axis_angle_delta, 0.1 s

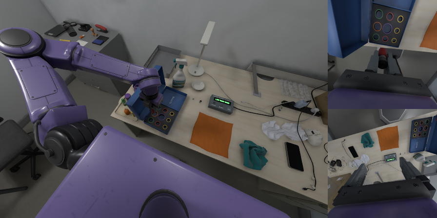R 428 -264 629, 0 0 -100, 0 100 0, 94. L 335 195 244, -1 1 -100, -4 -100 -1, 24. Base. Head 25 62. Camera 108 27 751, 43 20 -88, 42 -91 0

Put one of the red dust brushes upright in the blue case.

right position: 0.0 0.0 0.0
left position: 0.0 -1.1 -6.3; rotation: -0.87 -0.48 0.10 0.6; gripper: 2.0
